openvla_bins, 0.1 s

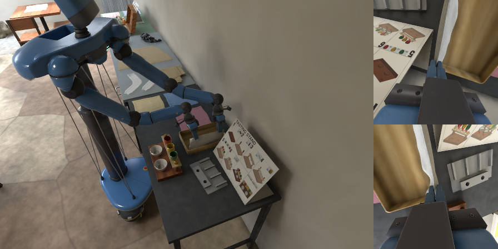R 59 82 1472, 29 82 49, 31 40 -86, 7. L 222 38 1512, 12 88 46, -32 -41 86, 5. Base. Camera 2015, -3 -73 -68

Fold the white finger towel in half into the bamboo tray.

126 128 132 128 128 128 14 127 127 133 128 128 128 12 128 128 128
